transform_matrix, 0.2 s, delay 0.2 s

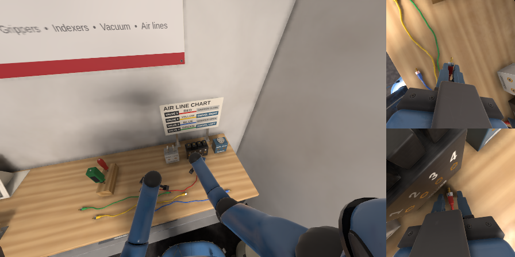R 646 -105 904, 48 -22 -85, -42 -91 0, 32. L 440 235 991, 25 38 -89, 90 -43 6, 14. Base. Camera 113 -7 1747, 72 -6 -69, -8 -100 0
right matrix: 0.767 -0.423 0.482 0.646 -0.359 -0.906 -0.223 -0.105 0.531 -0.003 -0.847 0.904; gripper: 0.032
left matrix: 0.361 0.899 0.248 0.440 0.817 -0.433 0.381 0.235 0.450 0.065 -0.890 0.991; gripper: 0.014
base: 0.000 0.000 0.000

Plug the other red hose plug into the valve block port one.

right matrix: 0.767 -0.423 0.483 0.646 -0.360 -0.906 -0.222 -0.105 0.532 -0.004 -0.847 0.898; gripper: 0.000
left matrix: 0.361 0.899 0.248 0.440 0.817 -0.433 0.381 0.235 0.450 0.065 -0.891 0.991; gripper: 0.000
